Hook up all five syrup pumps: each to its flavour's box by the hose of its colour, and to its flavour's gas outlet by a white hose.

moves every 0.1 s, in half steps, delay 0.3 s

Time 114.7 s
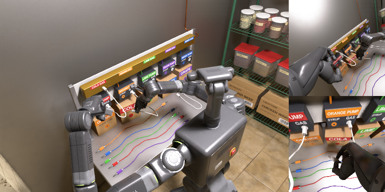C540 R475728482461583461486537592003t518534606i519557608m507545562r490543556l478542551e562709513 L448663418519588543515541410018t517476606i517430608m506456574r490460566l478460559e450687323

R519450523475530501500e518460514
R518450523474530502500
R518452523476530503500e516476508
R517452524476532503500e518466509
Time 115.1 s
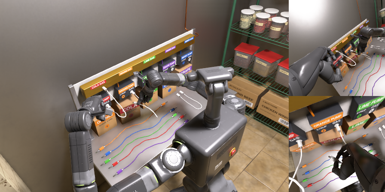C540 R479717486450575457505553585003t518534606i519557608m507545562r490543556l478542551e566701516 L448663418519588543515541410018t517476606i517430608m506456574r490460566l478460559e450687323

R514454525476530503500e516470508
R513456527474530502500
R510454528476530503500
R508458529477528502500e510478503
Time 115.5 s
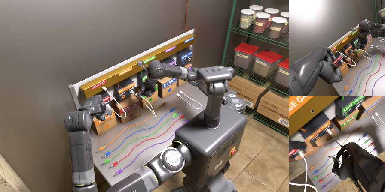C540 R482706491439566456521567571003t518534606i519557608m507545562r490543556l478542551e570694518 L448663418519588544515541410018t517476606i517430608m506456574r490460566l478460559e450687323

R504462531479526502500e518468505
R497464537480526503500e508474502
R491470538483522502500e496484498
R485480537488512501500e493486496
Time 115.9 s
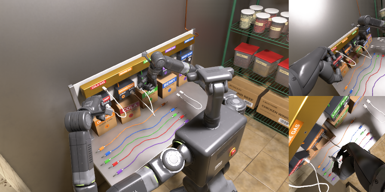C540 R483697497429557460534578552003t518534606i519557608m507545562r490543556l478542551e572691519 L448663418519588543515541410018t517476606i517430608m506456574r490460566l478460559e450687323

R483486534e489488495
R489494521500502500500
hold
hold
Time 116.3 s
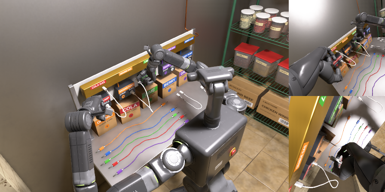C540 R481691504422552464539584537003t518534606i519557608m507545562r490543556l478542551e573686519 L448663418519588543515541410018t517476606i517430608m506456574r490460566l478460559e450687323

hold
hold
R495498509500498500500
R488498519498498499500
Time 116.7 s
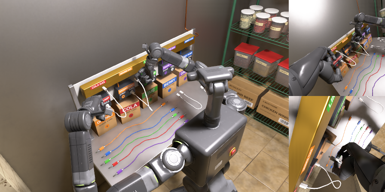C540 R479690507422552465540584536003t518534606i519557608m507545562r490543556l478542551e572685519 L448663418519588543515541410018t517476606i517430608m506456574r490460566l478460559e450687322

R484496523496496498500
R485496524496496498500
R485496524496496498500
R486496522
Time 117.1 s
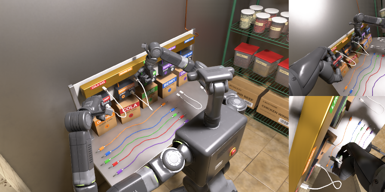C540 R478690508422552464539584536003t518534606i519558608m507545562r490543556l478542551e571685518 L448663418519588543515541410018t517476606i517430608m506456574r490460566l478460559e450687322

R490498520498498499500
R493498514
R495498509
R496496507
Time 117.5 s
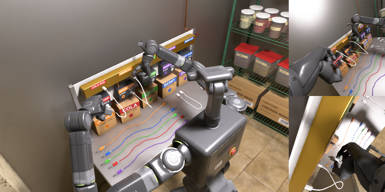C540 R474690513424552460540585535003t518534606i519558608m507545562r490543556l478542551e567683516 L448663418519588543515541410018t517476606i517430608m506456574r490460566l478460559e450687322

R496498507
R496498507
R499498506
R499496506
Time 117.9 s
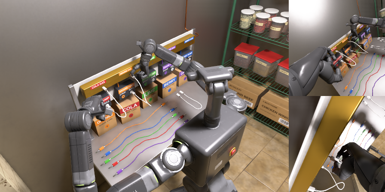C540 R472690516425552460540585535003t518534606i519558608m507545562r490543556l478542551e565682515 L448663418519588543515541410018t517476606i517430608m506456574r490460566l478460559e450687323

Ri503485490
hold
hold
R497500505t502516490i504482487
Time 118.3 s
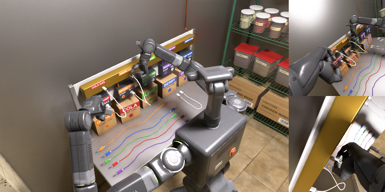C540 R471690517425552460540585535003t518534606i519558608m507545562r490543556l478542551e564682515 L448663418519588543515541410018t517476606i517430608m506456574r490460566l478460559e450687323

R496500507t503524484i506476480m500500501r500500501
R494500508t503525483i506475479
R492500512r499500500
R491500513
R491500513
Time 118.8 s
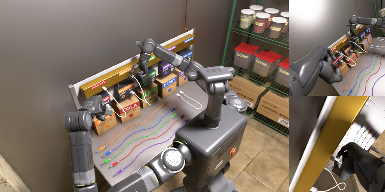C540 R471690517425552460540585535003t517534606i518558608m507545563r490543556l478542551e563681514 L448663417519588544515541410018t517476606i517430608m506456574r490460566l478460559e450687323

hold
hold
hold
R489500512
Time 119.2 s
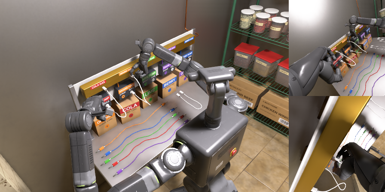C540 R470690518425552460540585535002t517535606i518558608m507545563r489543556l478542551e563681514 L449662417519588544515541410018t517476606i517430608m506456574r490460566l478460559e450687322

R486498513
R485498517502500501500t505525482m500500499
R485498517
R486500513
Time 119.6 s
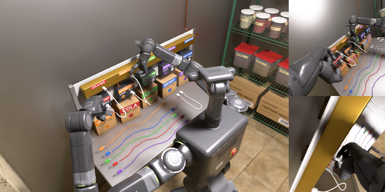C540 R470690518425552460540585535002t516535606i518558608m507545563r489543556l478542551e562681513 L449662417519588544515541410018t517476606i517430608m506456574r490460566l478460559e450687322

hold
hold
hold
R495498506
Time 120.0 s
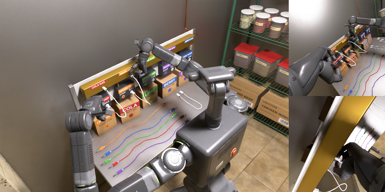C540 R469690519425553460540584536002t515536606i518559608m507545562r489543556l478542551e561680513 L449662417519588544515541410018t517476606i517430608m506456574r490460566l478460559e450687323

R499498502
R504496497
R505496496
R505496496
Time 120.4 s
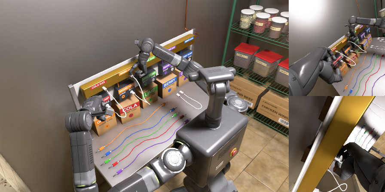C540 R469690519425553461540584536002t515535606i518559608m507545562r489543556l478542551e561680513 L449662417519588544515541410018t517476606i517430608m506456574r490460566l478460559e450687323

R505496496
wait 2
R504496497t503513492i503485491
R502498501500500500500t499500500i500499500
Rt500499500i500501500
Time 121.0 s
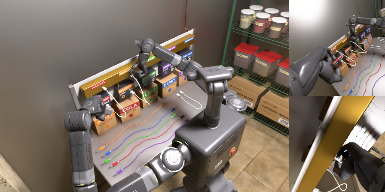C540 R469690519425552461540584536002t516535606i519559608m507545562r489543556l478542551e562681514 L448663418519588543515541410018t517476606i517430608m506456574r490460566l478460559e450687322

R503498499t500498500i500502500
R507496499t500497500i500502500
R514494498t500497500i500502500
R525490499t500492501i499508499m500499504r500498503l501499503
R533486497t501492500i499509499m500498507r501497504l500499503
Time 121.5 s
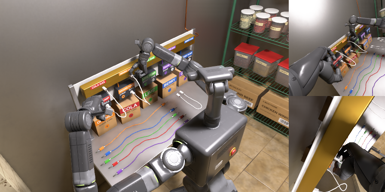C540 R469690519425552461540584536004t516534606i518560609m507545562r489543556l478542551e562681514 L448663418519588543515541410018t517476606i517430608m506456574r490460566l478460559e450687322

R540484492t501494500m500498507r500498506l501498506
R543486486m499500506l500499503
R545490483m499500505r500500502e536500517
R547492484r500500502l500500502e547492518
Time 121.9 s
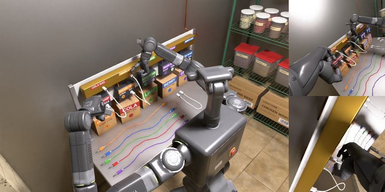C540 R473688518425552461540584536015t516526606i517568608m507544566r490541559l478541553e565681515 L448663418519588543515541410018t517476606i517430608m506456574r490460566l478460559e450687322

R557496489m500500502e555492519
R570502500501500498500r500500502e570492521
R579512516507502490500r500500502l501500502e573480515
R586522531515506480500r500500502e576470510
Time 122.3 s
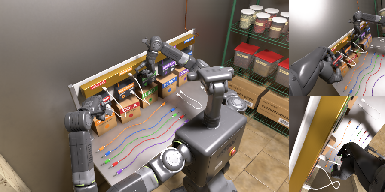C540 R482686515424552461540584536018t517524606i517570608m506543573r490540563l478539556e574681519 L448663418519588543515541410018t517476606i517430608m506456574r490460566l478460559e450687323

R584534543518508473500e566460503
R580542550519508472500e559462499
R574552556519508472500e550478499
R571556559519508472500e536492500
